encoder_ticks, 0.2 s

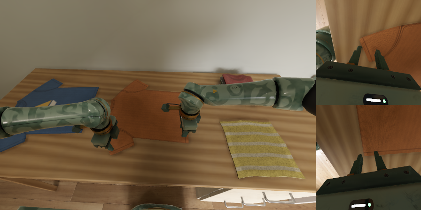R joints 88 26 -107 102 -126 85 -40, 427 -91 878, -1 0 -100, 100 8 -1, 34. L joints 67 51 -89 121 94 -97 7, 363 206 860, -1 -1 -100, 100 -7 -1, 40. Torso joints 351. Base. Head 3 50. Camera 138 4 1383, 64 3 -77, 5 -100 0
3052,2340,832,3206,614,3020,1587,34,2811,2631,1040,3423,3112,939,2130,40,351,0,0,2048,2083,2616

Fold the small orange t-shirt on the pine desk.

3019,2350,834,3200,587,3011,1671,34,2807,2630,1039,3421,3107,942,2134,40,351,0,0,2048,2083,2617
